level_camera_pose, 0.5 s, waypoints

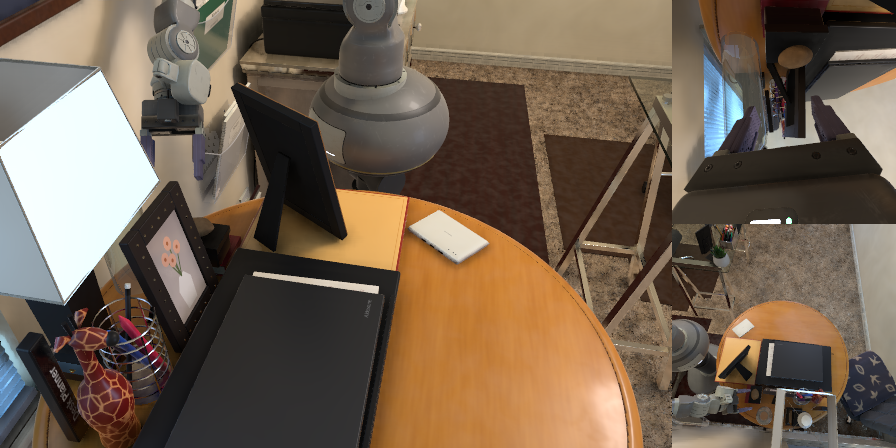R -275 527 782, 5 66 -75, 100 0 6, 73. Camera 1468, 0 63 77, 100 0 0
R431632446505566425600500506073

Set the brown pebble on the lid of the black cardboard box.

done
